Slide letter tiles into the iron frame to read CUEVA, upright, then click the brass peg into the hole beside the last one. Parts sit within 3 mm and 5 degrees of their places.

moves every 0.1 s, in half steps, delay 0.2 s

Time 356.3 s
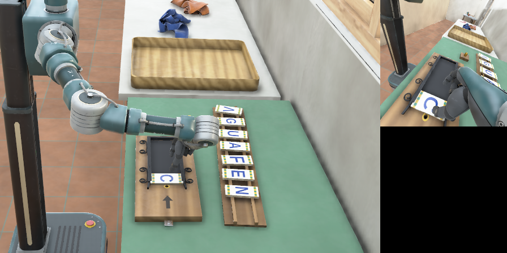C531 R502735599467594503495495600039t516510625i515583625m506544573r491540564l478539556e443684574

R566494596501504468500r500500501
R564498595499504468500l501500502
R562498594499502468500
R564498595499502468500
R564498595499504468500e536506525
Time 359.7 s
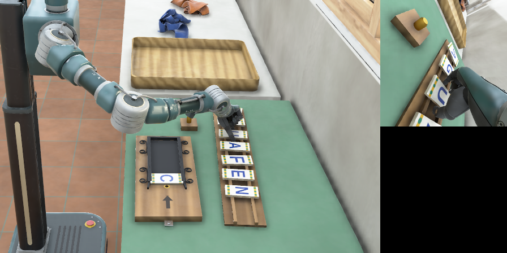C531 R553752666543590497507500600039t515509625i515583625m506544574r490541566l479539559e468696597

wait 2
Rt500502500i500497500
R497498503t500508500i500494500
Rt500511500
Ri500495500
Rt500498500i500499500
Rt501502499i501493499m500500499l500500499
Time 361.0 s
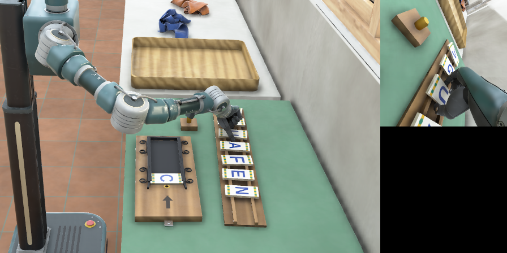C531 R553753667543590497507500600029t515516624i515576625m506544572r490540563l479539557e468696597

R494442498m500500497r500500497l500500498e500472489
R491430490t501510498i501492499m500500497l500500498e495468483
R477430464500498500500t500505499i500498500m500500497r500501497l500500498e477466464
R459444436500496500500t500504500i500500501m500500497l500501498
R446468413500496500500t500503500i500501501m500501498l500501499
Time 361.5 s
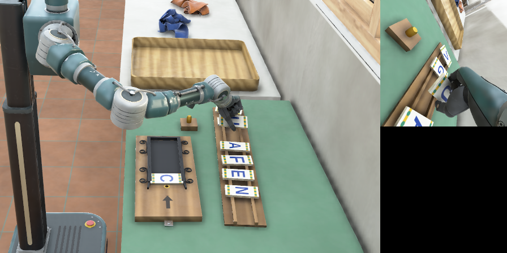C531 R552740665543590498506500600017t515523624i516566624m506544567r490540559l479540553e468691595

R441488404500496500500t500503500m500501500r500501500l500501500
R439500404t500502499i499500500m500500502r500500501l500500502
R439502404500496500500t500501500m500499503r500500503l501499503
R439502404i500501500m500499503
R440500402499496502500t499500500m500500503r500500503l500499502
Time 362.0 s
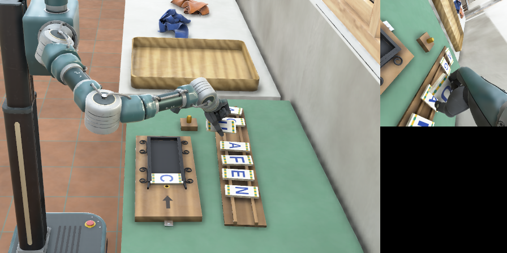C531 R538735642544590499503500600020t515522624i515569625m506544566r490541559l478541553e452687579

R440500402m500500503l500499502
R439500404499496502500t500501500i500498500m500500503r500499502
R439500404t500502500l501500502
R439500404499496502500t500499500i499503500m500500502r500500502l500500502
R440502402m500500502r500500502
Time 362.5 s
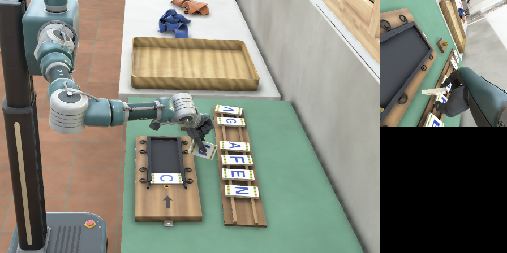C531 R524735619544590500500500600020t515521624i516570625m506544570r490541562l479539556e431681568

R450500420m500500502r500500502l500500502
R472500458500498500500i500501500m500500502r500500502
hold
hold
hold
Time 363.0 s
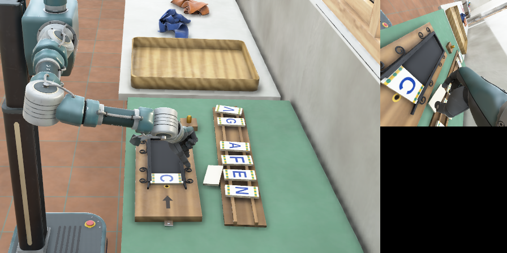C531 R511735598544590502498499600023t515521624i515573625m506543574r490540566l479539559e416674565

hold
R509498512502522501500t500499500i500501500
R520500520503544503500t500493500i500507500
R527502527505556504500t500492500i500507500
R527502527505556504500
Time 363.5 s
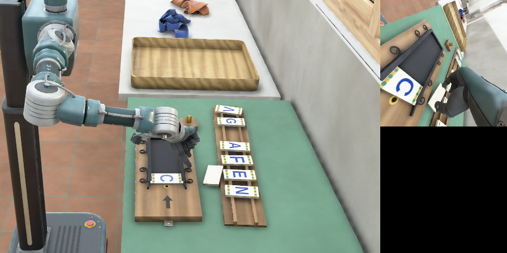C531 R513735599543590498507499600024t515520624i515574625m506543574r490541566l479539559e416674565

R526502528506556502500i500502500
R526500528506558502500
R526500528508558503500
R527500527508556501500
R527502525508556501500
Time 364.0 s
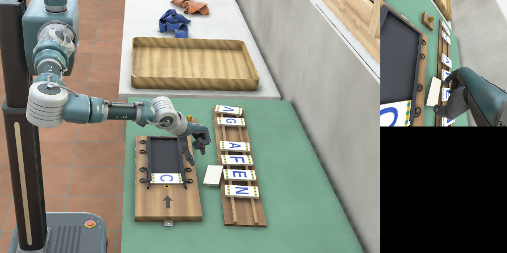C531 R520736605534592482555497584034t515513624i515580625m506543574r490541566l479539559e418675565

R527500525507558498500
R529500525507558498500
R529500525507558498500
R530500523507558498500
R528500523508558496500
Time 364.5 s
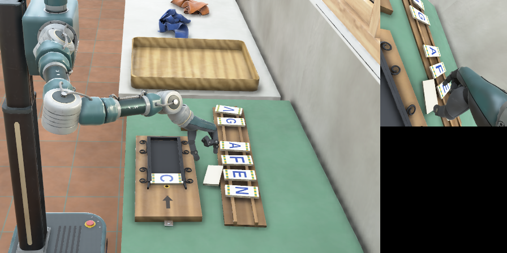C531 R527737610523594474586493551034t515513624i515580625m506543574r490541566l479539559e427681567

R528502523506558496500e561534530
R524506523506558496500
R520514520506556496500
R514520514504550495500
R508514507501532496500
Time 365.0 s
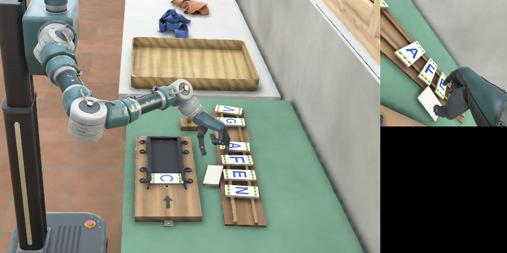C531 R534739615510595471599490502034t515513624i515580625m506543574r490541566l479539559e442691574

hold
R497498501
hold
R497502501
R494514500
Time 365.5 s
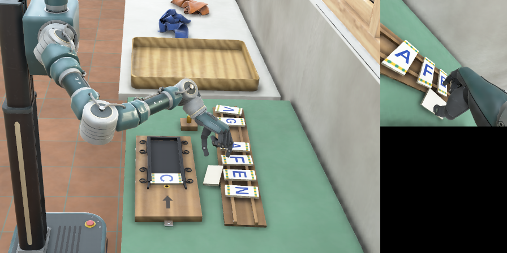C531 R536742617506595471597488478034t515513624i515580625m506543574r490541566l479539559e449696580

R492530499497500501500
R492542499496500501500
R494546500496500501500
R495538502
R497526503498500499500
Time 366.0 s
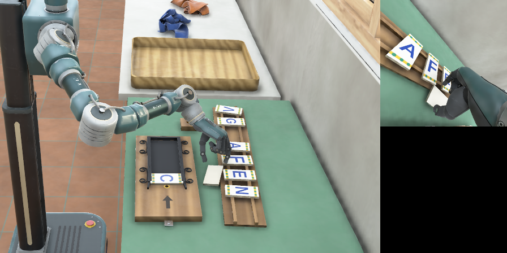C531 R535748616505595469597488478034t515513624i515580625m506543574r490541566l479539559e448697580

R499514502
hold
hold
hold
hold
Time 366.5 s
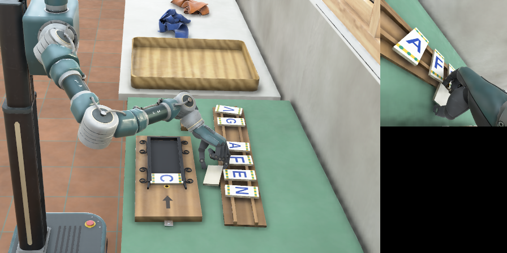C531 R535753616505595468597487478034t515513624i515581625m506543574r490541566l479539559e448700581

R497500501
R497504501
hold
R497504501
R497498501t501500500
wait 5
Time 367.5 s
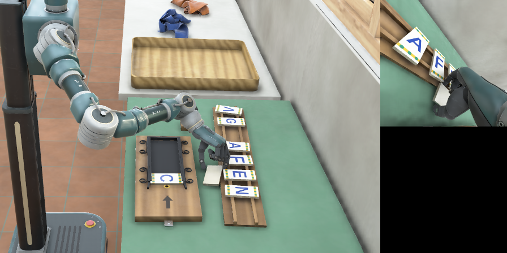C531 R534754616505595468597488478034t515513624i515581625m506543574r490541566l479539559e448700581

R497484503t501495500i500504500
R495468502500498500500t501488500i500510500
R496458501500490500500t500485500i500515500
R496460501500478500500t499484500i500517500
R496468499501460503500t499485498i500515498
R495476496501446504500t500491498
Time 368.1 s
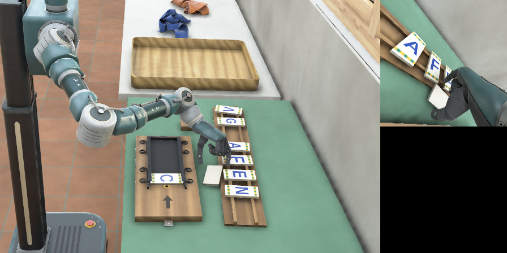C531 R534748616506595468598488483054t515500625i515594625m506543574r490541566l479539559e447698579

R494484492501438504500
R494488487501436504500
R493494483501436504500
R494498481499438504500
R495502479499440504500
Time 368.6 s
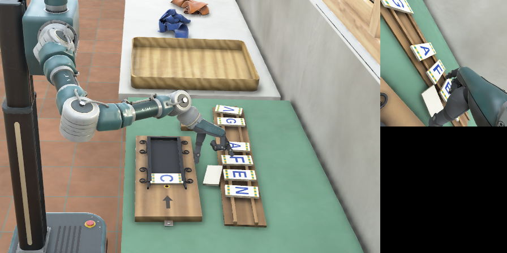C531 R534743614517595475594491532071t515488623i515605624m506543574r490541566l479539559e437689572

R497502480499440504500
R497502480499440504500
R496502482499440504500
R495504483499438504500
R495506485497438503500
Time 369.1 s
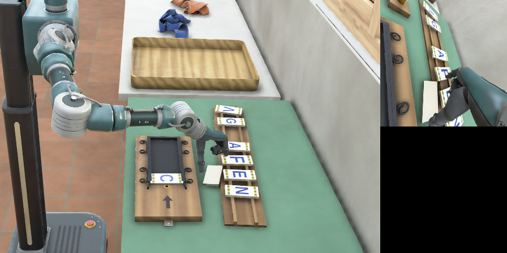C531 R533744609524596485569494572071t515488623i515605624m506543574r490541566l479539559e432685569

R495512490497444501500
R496514494497454501500
R496512501499472502500
R497504501499488502500
hold
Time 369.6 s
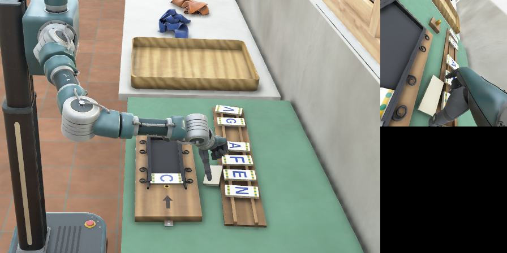C531 R533746606527596497524496597071t515488623i515605624m506543574r490541566l479539559e438689572

hold
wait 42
R499500504
R498510506500498500500
R497520509502496501500
R497528508503494503500
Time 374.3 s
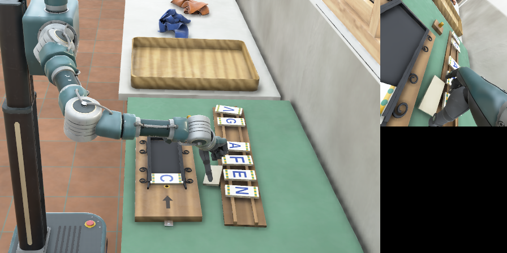C531 R533747606527596498522496598071t515488623i515605624m506543574r490541566l479539559e439690573

R498528506
R499526502
R497518501
R497508503e504498501
hold
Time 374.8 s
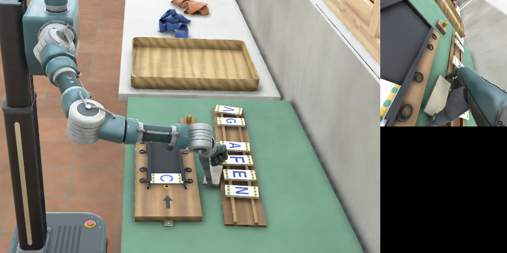C531 R533753607525597500519495598071t515488623i515605624m506543574r490541566l479539559e441693574

hold
R497500501
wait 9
Rt500504502i500496502
Rt500511502i500489502
hold
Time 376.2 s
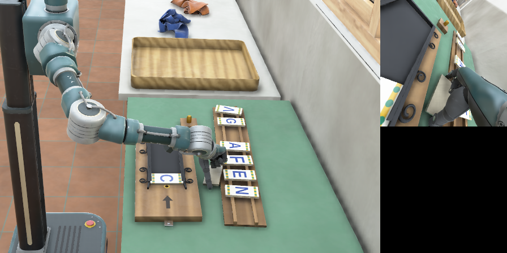C531 R533755607525597500519495598071t515488623i515605624m506543574r490541566l479539559e441692574

Rt500506502i500495502
Rt501511503i500491503m500500499r500500499l500500499
Rt501515503i500486503m500500497r500500497l501500497
Rt501516503i501484503
Ri500486503m500500497r500500497l501501497
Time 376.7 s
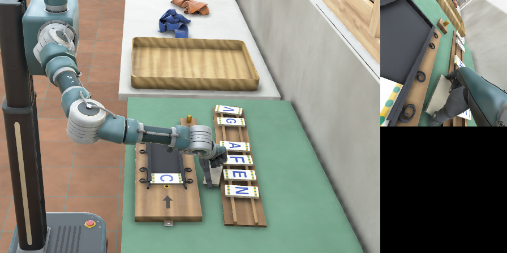C531 R533754607525597500519495598068t515490624i515602625m506544573r490541565l479539559e441692574

Rm500500497r500500497l500500498
Ri500488502m500500497l500500498
Rm500500497r500500497l500500498
R496502501
R494500500m500500497r500501497l500501498
R491500501
R489500502m500500497r499501498l500501498
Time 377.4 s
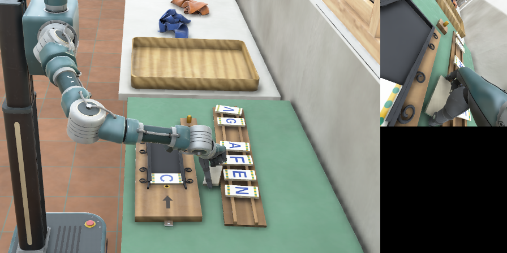C531 R533754607525597501519494598068t515489623i515600625m506544567r491540559l479540554e441692574

R488496504
R490492503
R495486502i500489502m500501499r500501499l500501499
R495478502
R497472503
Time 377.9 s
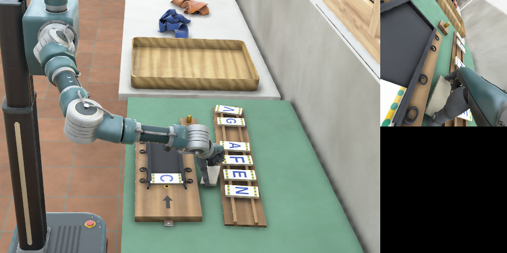C531 R531754607525597500519495598068t515489623i515600625m506544564r490541557l478541552e439691573

R497470503
R497478501
R497488501
hold
hold
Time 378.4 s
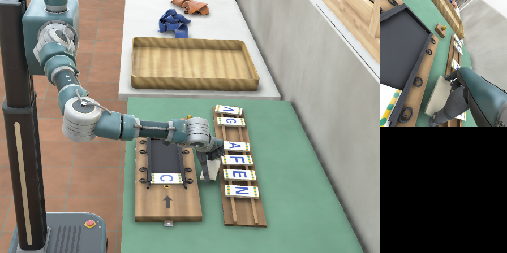C531 R530748607525597500519495598068t515489623i515600625m506545563r490542556l478542551e438689572

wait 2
R497482501
R498466499500498500500t499518503i500490502r500501500
R493452485499496502500
R486452467501492504500
R477464439501490504500
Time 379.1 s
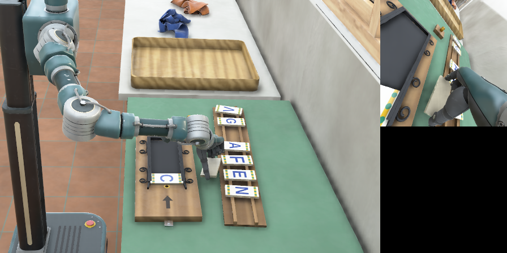C531 R530745607525597500518495598068t515489623i515600625m506545563r490542556l478542551e438688572

R471484415501488504500
R464496398500488506500
R464500394499488508500
R462498393499486508500
R463500395499486508500e528496512
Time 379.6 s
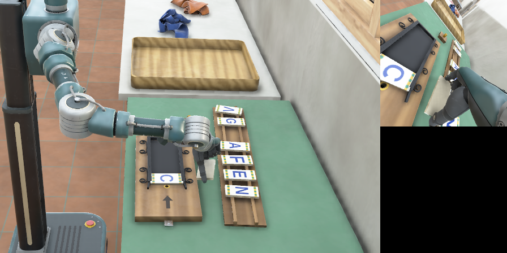C531 R525738590522598503510495599068t515489623i515600625m506545563r490543556l478542551e436686571

R465504401500486506500
R470510413498488506500t501519504
R476530443498490506500
R485544469498492506500
R493544489
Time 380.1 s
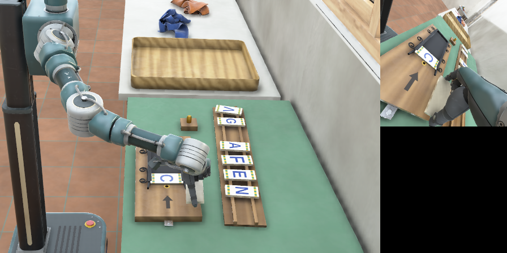C531 R517739566517598506499494600068t515489623i515600625m506545563r490543556l478542551e442686574

R496532499
R494516504
R494504504
hold
hold
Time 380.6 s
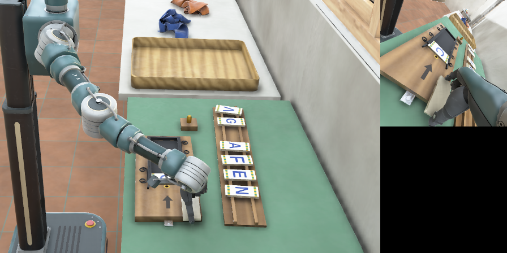C531 R515749559514599506495494600068t515489623i515600625m506545563r490543556l478542551e449689578

hold
hold
R494496506
R493496508
hold
hold
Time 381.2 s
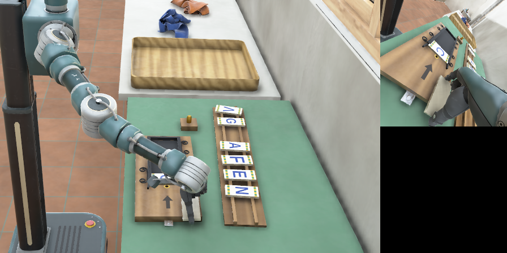C531 R515749559514599506495495600068t515489623i515600625m506545563r490543556l478542551e449689578

hold
hold
R496500505
R494502504
R495504502i500491502
R497504503
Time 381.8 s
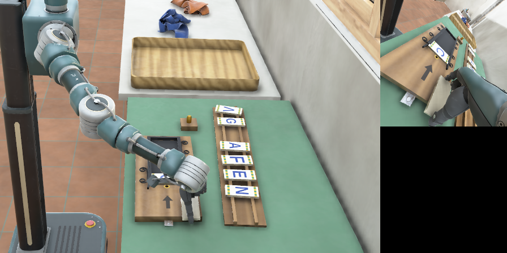C531 R515749559514599506495495600068t515489623i515600625m506545563r490543556l478542551e448689578

R496504505
hold
R494502504
R496498505
hold
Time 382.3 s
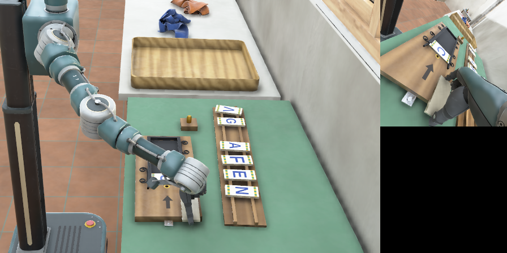C531 R515750559514599506495495600068t515489623i515600625m506545563r490543556l478542551e449690578

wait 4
R495498502t500510502i500495501
Rt500501500i500501500
Rt500499500
Rt500499500i500502500
Rt500499500i500502500
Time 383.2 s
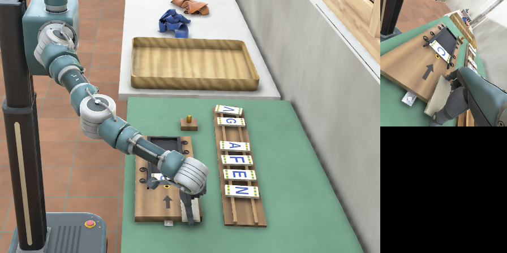C531 R515750559514599506495495600069t515489623i515600625m506545563r490543556l478542551e449690578

Rt500498499i500502499
hold
Rm500500502r500499501l500499501
Rt500501501i500502500m500499506r500500503
Rm500500506r500499504l501498505
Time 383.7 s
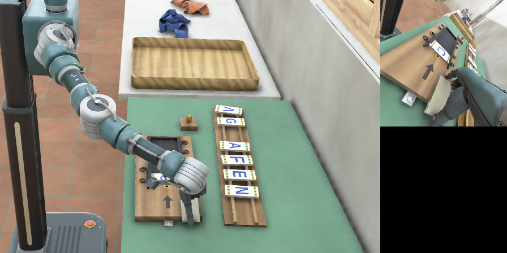C531 R515750559514599506495495600073t515486622i515603624m506545563r490543556l478542551e449690578

Rm500500506r500499503l501499503
Rt500502501m500500505r500497504l501499506
Rm500499504r500498504
hold
Rm500500501r500500502
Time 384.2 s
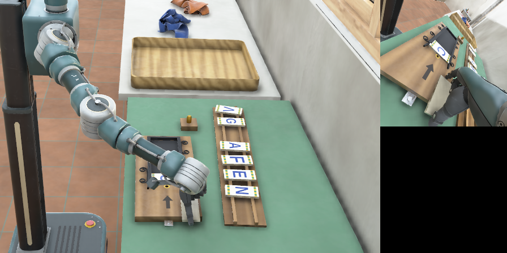C531 R515750559514599506495495600073t515487623i515605624m506544571r490541561l479540556e449690578

Rr500500502
Rl500500501
Rm500500501
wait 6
R496490505
R496478505
R495462502
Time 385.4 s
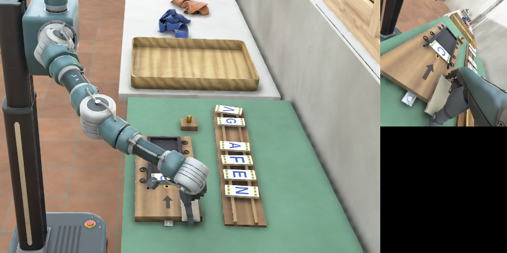C531 R515750559514599506495495600072t515488623i515605624m506543574r490540566l479540560e449690578

R494448504
R496452505
hold
hold
hold
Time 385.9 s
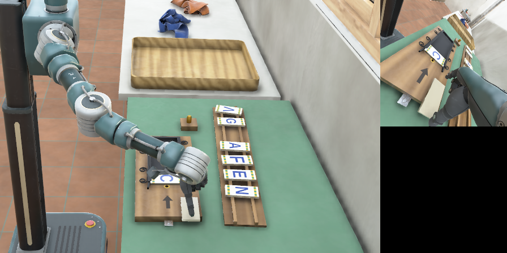C531 R514741559514599506495495600072t515488623i515605624m506543574r490540566l479540560e446687576

hold
R496494499500522506500t500503501i500492502
R499490491500542513500t500508502i500487502
R498488487499554515500t500511501i500485501
R500490487501554515500t500512501i500489500
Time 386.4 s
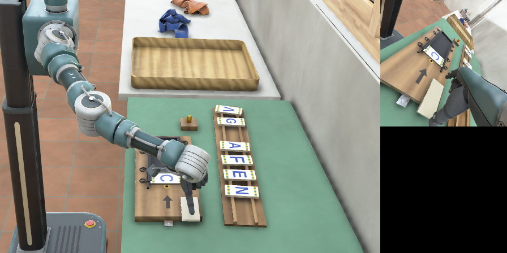C531 R515740559512599505500495600070t515488623i515603624m506543574r490540566l479540560e446686576

R500490487503556514500t500510500i500491500
R500490487503554514500t500510500i500496500
R498490487506554513500t500503500i500500499
R498490487506554513500t500503500i500495500m500500499l500500499
R499490485509556512500t500500499i500498500m499500500l500499500
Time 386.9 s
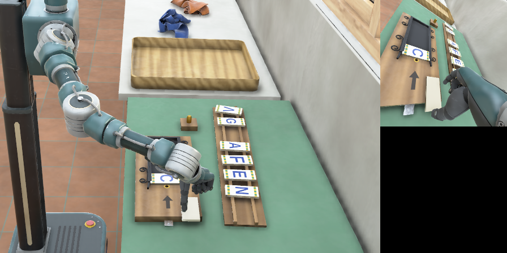C531 R515738555500600504547497588044t515505625i515585626m506543574r490540566l479540560e439685572

R499490485509554510500t500502499m499500500e476486489
R499490485511554510500t500503500m500500501
R499490485512554508500t500503500i500496500m501500500
R499492485512554508500i500501500
R497492484513554507500i500501500
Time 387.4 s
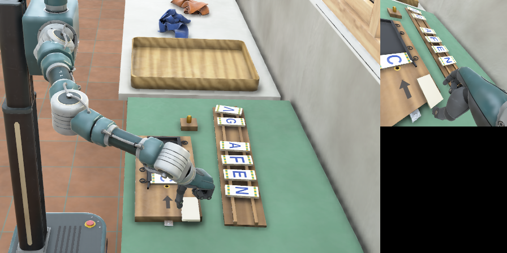C531 R515736551493599513580498560040t515508624i515582625m505543574r490540566l478539559e431682569

R497500486515554505500
R495506490514552503500
R497506497508534501500
hold
hold
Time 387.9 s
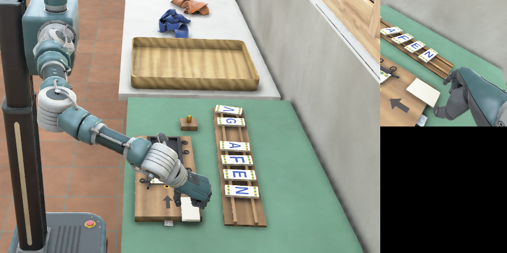C531 R516735547496596529599500512037t515511624i515583625m506543574r490540566l478539560e423678566

hold
hold
hold
R497498501
hold
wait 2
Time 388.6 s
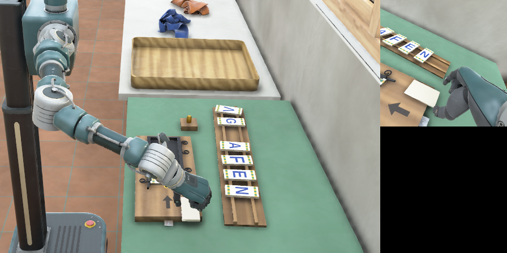C531 R516736547498595530600500506037t515511624i515583625m506543574r490540566l478539560e421678566

R498510506
R499524510
R499538515500502500500
R500542513
R497540508
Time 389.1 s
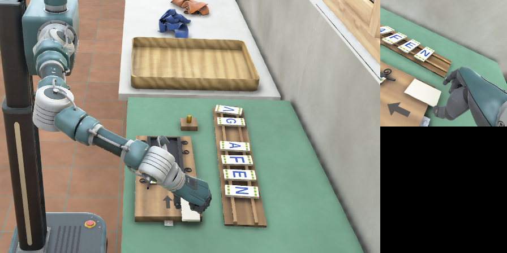C531 R516739548498595530600500506037t515511624i515583625m506543574r490540566l478539560e422678566

R497536503
R499528504
R498522506
R497510503
hold
